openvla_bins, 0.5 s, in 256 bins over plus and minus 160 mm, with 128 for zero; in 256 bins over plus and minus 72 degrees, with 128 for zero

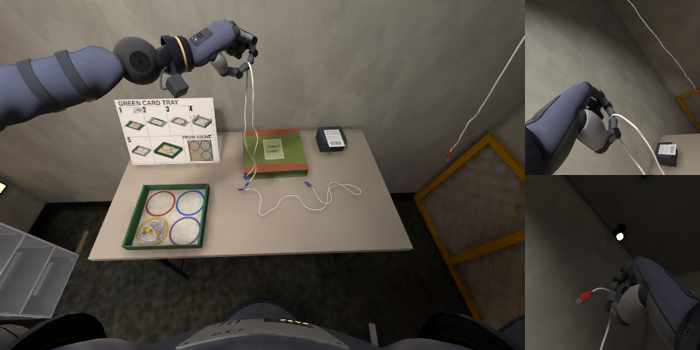R 429 -593 -20, 18 -78 60, 1 -61 -79, 0, tips 17 40 107, 19 53 108, 7 45 65, -10 42 57, -21 41 52. L -24 -244 474, 62 8 78, -57 72 38, 0, tips 18 -37 107, 19 -51 108, 7 -45 64, -10 -42 57, -22 -41 52. Base. Head 0 54. Camera 1629, 0 -58 -81

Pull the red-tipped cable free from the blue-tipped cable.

128 128 128 128 128 128 0 128 128 128 128 128 128 128 128 128 128 128 128 128 128 128 131 116 112 131 131 127 0 128 128 128 128 128 128 128 128 128 128 128 128 128 128 128 128 128 128 128 128
